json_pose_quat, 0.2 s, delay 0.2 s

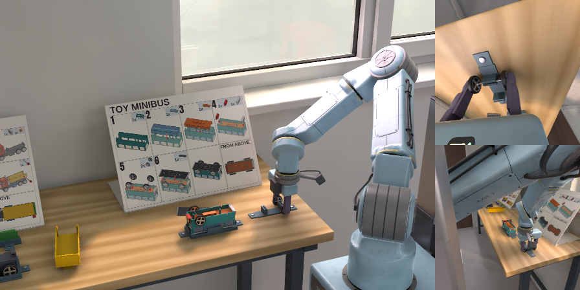R 110 -385 23, 0 0 -100, 0 100 0, 57. Camera 876 1131 1016, -32 -85 -43, -94 35 0
{"arm": {"position": [0.110, -0.385, 0.023], "rotation": [0.001, -0.002, -1.000, 0.002], "gripper": 0.057}}

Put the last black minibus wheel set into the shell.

{"arm": {"position": [0.110, -0.385, 0.026], "gripper": 0.052}}
